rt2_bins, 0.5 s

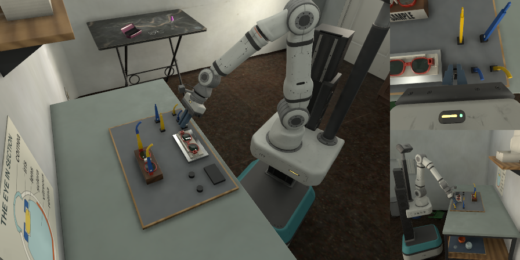R 393 -332 35, 50 -22 -84, -40 -91 0, 9. Base. Camera 987 247 741, -57 -48 -67, -65 76 0

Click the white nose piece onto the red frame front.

0 147 152 156 128 128 128 255 128 128 128
